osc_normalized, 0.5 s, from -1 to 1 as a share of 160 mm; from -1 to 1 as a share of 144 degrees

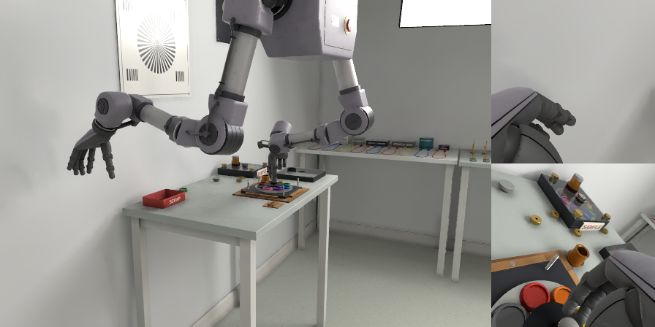R 312 -377 67, 0 0 -100, 59 -80 0, 29, tips 15 25 124, 22 69 126, 5 68 124, -12 43 55, -28 40 51. L 511 317 190, 0 0 -100, -100 0 0, 96, tips 15 12 123, 26 -105 124, 5 -106 125, -16 -106 122, -40 -102 103. Base. Camera -474 1054 434, 53 -83 -19, -84 -54 0

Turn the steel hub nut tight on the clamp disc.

[-0.009, 0.010, -0.002, -0.001, 0.000, 0.413, 0.41, 0.000, 0.007, 0.000, 0.000, 0.000, 0.000, 0.000, 0.000, 0.000, 0.001, -0.016, 0.059, 0.000, -0.012, 0.045, 0.000, 0.000, 0.000, 0.000, 0.000, 0.000, -1.00, 0.000, 0.000, 0.000, 0.000, 0.000, 0.000, 0.000, 0.000, 0.000, 0.000, 0.000, 0.000, 0.000, 0.000, 0.000, 0.000, 0.000, 0.000]
